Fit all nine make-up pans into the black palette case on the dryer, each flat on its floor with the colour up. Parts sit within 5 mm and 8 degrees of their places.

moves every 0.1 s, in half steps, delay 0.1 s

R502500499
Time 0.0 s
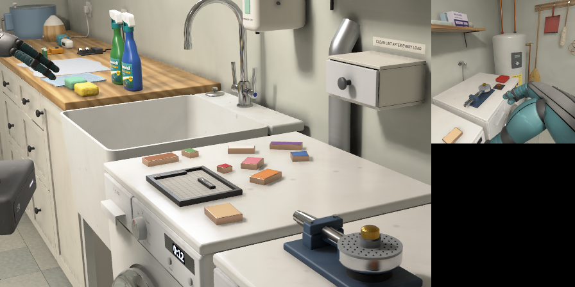C516 R422550566567566535551495414080t513490603i518589604m503590605e351524646

Rm500499500
Ri498500500m500484499
Ri496500500m500463488
Ri496500500m501453468
Ri497500500m502465463
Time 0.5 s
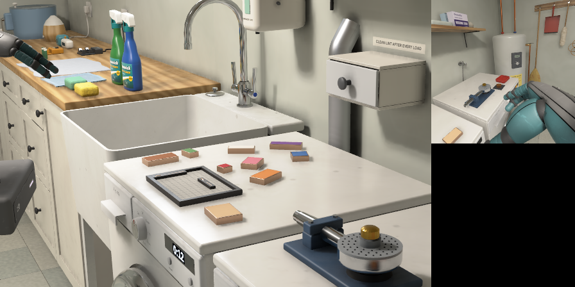C516 R422550566567566535551495414068t513490603i514589604m504552592e351524646

hold
hold
Rm500499494
Rm500500496
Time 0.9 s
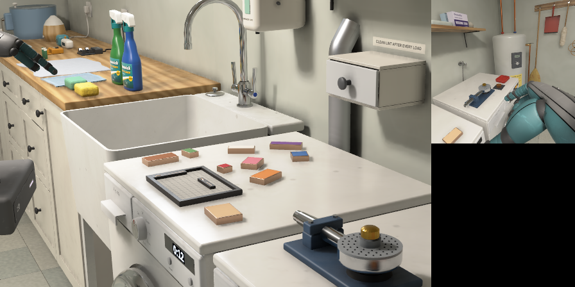C516 R422550566567566535551495414060t513490603i513589604m505536566e351524646

Rm500500497
Re516500504
hold
hold
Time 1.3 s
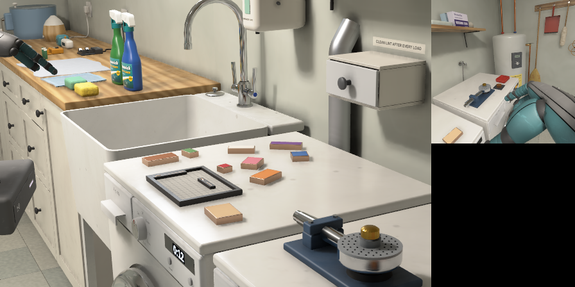C516 R422550566567566535551495414060t513489603i513589604m505536563e352524646

hold
hold
B504502504
B514508515
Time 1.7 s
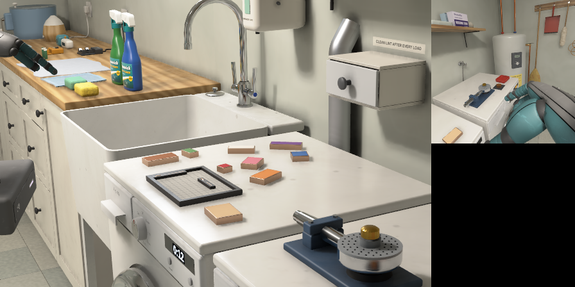C516 R422550567567565535551495414060t513489603i513589604m505536563e354524646

B528516530
B539522541
B544525546
B542524544
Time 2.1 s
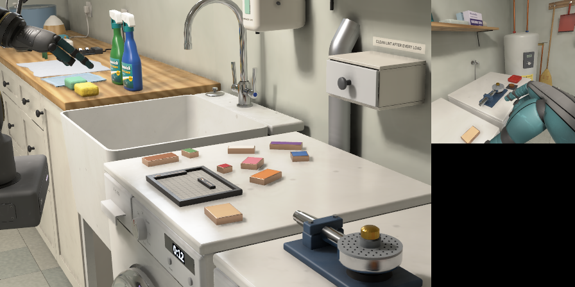C516 R438550581563566541558495419060t513489603i513589604m505536563e360524653

B534519536
B520511521
hold
hold
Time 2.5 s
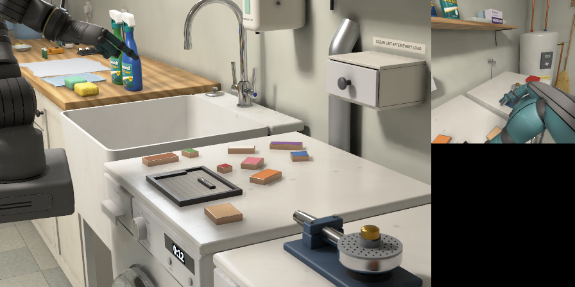C516 R452550598559566546565495424060t513489603i513589604m505536563e369524663

hold
hold
hold
hold
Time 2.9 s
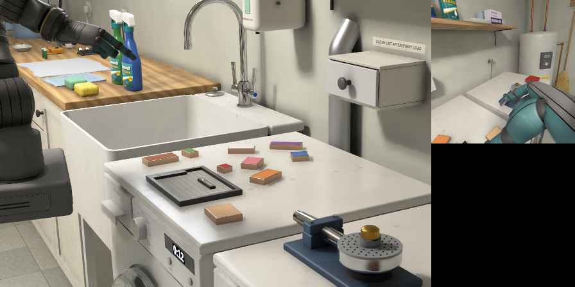C516 R451550597560566546565495424060t513489603i513589604m505536563e369524663

hold
R507502503498498501500t500505501i500495501
R512504509498494504500t500511501i500490501
R521508520494488506500t500512501i500487501
R529514529493482509500t500513500i500487500
R542522543488474512500t500503500i500498500
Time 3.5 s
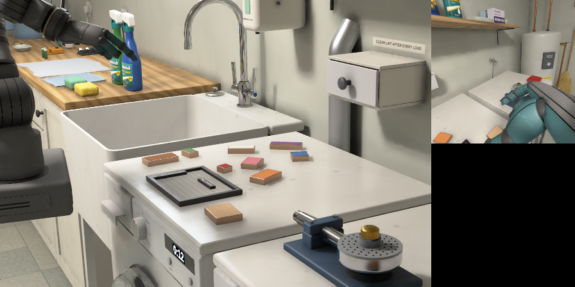C516 R452551598557567547568495426046t513499605i513579605m505536563e369523662

R551530554485468514500t500510500i500490500m500500499
R560534562481464516500t500503500i500497500
R563538567481460516500t500504500i500497500
R564540569479460515500t500508499i500491499e519480465
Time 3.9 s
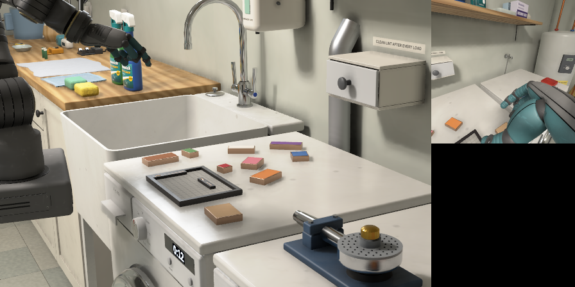C516 R460556607543575550580495440032t513508605i513569605m505536562e369521659

R564540572478458513500t501518498i501481497m500500498e523480465
R564540572477460512500t500502500i500499500m500500501e528480465
R564540572477458509500t500494501i500509501m500500501e531480458
R565540570476460507500t499490501i499512501
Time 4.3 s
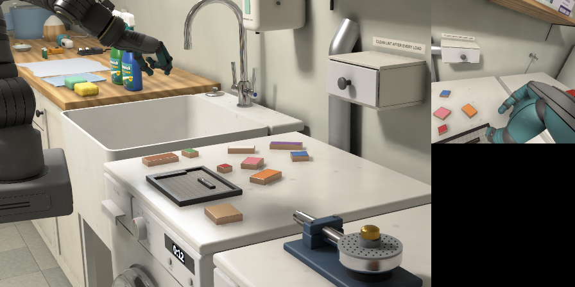C516 R471564621521586547593496465018t513517604i513560605m505536562e374517651

R564542572475460505500
R562542573475460505500
R562542573474460504500
R562542573475460501500
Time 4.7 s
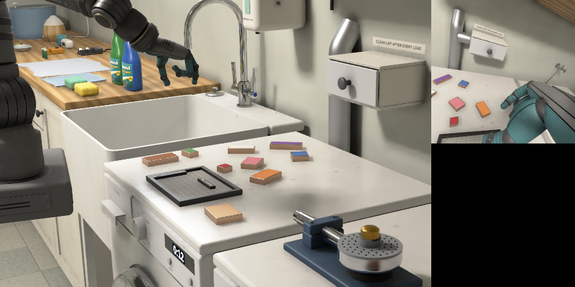C516 R480571631509592538599496486030t513510605i513569605m505536562e379515644

R562542573474460499500
R562542573474458499500
R562542573475458497500
R563542574475460494500
